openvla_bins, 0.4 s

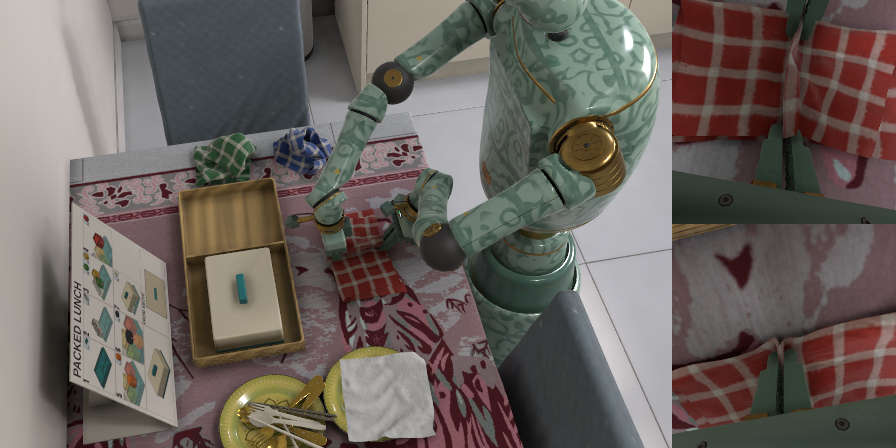R -1 71 1985, 10 60 79, -20 -77 61, 3. L 116 46 1999, -48 61 63, -18 -78 61, 5. Base. Camera 1629, -1 -61 -79

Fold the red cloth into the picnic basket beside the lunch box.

127 115 111 128 128 128 2 127 116 112 128 128 128 2 128 128 128
